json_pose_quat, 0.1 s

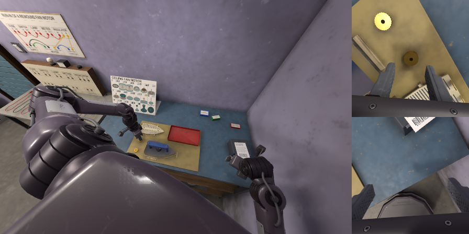R 433 -100 237, 34 0 -94, 0 -100 0, 110. L 300 516 79, 1 0 -100, 26 97 0, 44. Head 36 51. Camera 116 48 838, 51 37 -78, 59 -81 0
{"right": {"position": [0.433, -0.100, 0.237], "rotation": [0.000, -0.985, 0.000, -0.174], "gripper": 0.110}, "left": {"position": [0.300, 0.516, 0.079], "rotation": [0.002, 0.129, 0.992, 0.002], "gripper": 0.044}, "head": [0.629, 0.891]}

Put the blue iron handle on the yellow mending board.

{"left": {"position": [0.301, 0.501, 0.128], "rotation": [0.002, 0.167, 0.986, 0.001], "gripper": 0.048}, "head": [0.627, 0.892]}
